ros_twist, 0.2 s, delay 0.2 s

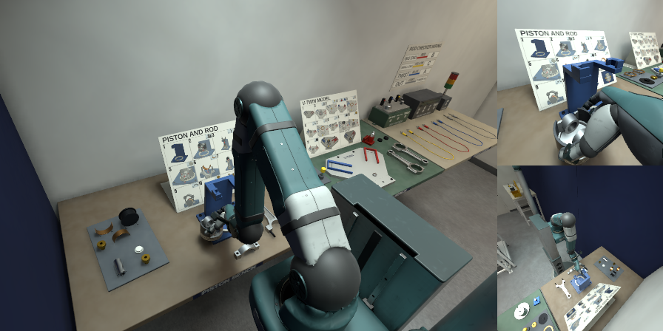R 43 -442 91, 45 -48 -76, -75 -66 -2, 50, tips 14 2 125, 15 88 125, 6 45 63. Base. Camera 349 140 856, -47 -64 -61, -85 52 10

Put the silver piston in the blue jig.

twist: {linear: {x: -0.118, y: -0.056, z: -0.004}, angular: {x: 0.00, y: 0.05, z: -0.19}}
gripper: {position: 0.034}
thumb: {thumb_x: 0.000, thumb_y: 0.000, thumb_z: 0.000}
index: {index_x: 0.000, index_y: 0.000, index_z: 0.000}
middle: {middle_x: 0.000, middle_y: 0.000, middle_z: 0.000}
cmd_vel: {linear: {x: 0.000, y: 0.000}, angular: {z: 0.00}}
